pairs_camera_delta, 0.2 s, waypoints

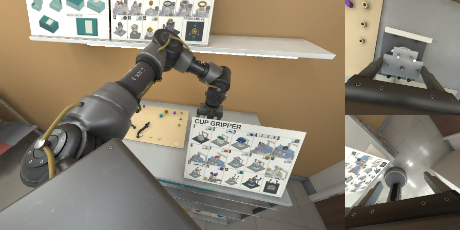R 538 142 229, 0 72 69, 72 48 -50, 110. L 196 33 722, 3 61 79, 99 10 -12, 99. Base. Head 44 44. Camera 637, 0 -72 -70

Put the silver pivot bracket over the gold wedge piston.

R: position x=+0 y=+0 z=+0 | L: position x=+0 y=+3 z=+3 grip=-10 | base forward=+0 left=+0 turn_left=+0.0
